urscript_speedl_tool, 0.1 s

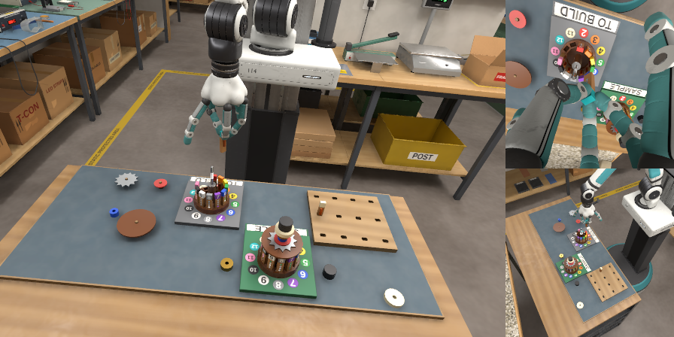R -38 401 669, 1 100 0, 74 -1 -67, 6, tips 0 -11 146, 90 -30 145, 6 9 146, -7 9 146, -89 -29 145. Base. Camera 639, 5 60 80, 100 -8 0

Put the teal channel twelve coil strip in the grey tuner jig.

speedl(in_tool([-0.100, -0.116, 0.143, -0.02, -0.03, -0.36]), a=5)
rq_move(255)
set_thumb([0.000, 0.000, 0.000])
set_index([0.000, 0.000, 0.000])
set_middle([0.000, 0.000, 0.000])
set_ring([0.000, 0.000, 0.000])
set_little([0.000, 0.000, 0.000])
set_base([0.000, 0.000, 0.00])
